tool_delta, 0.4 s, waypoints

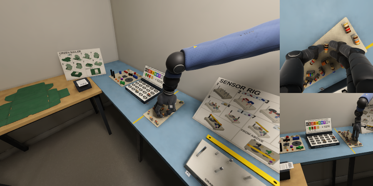R 157 505 410, 0 100 -1, -100 1 5, 15, tips 0 -19 176, 15 16 178, -15 20 177. Camera 541, 0 62 78, 100 0 0

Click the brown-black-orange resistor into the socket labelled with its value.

R500500498499500500488t500505501i500492500m500493501
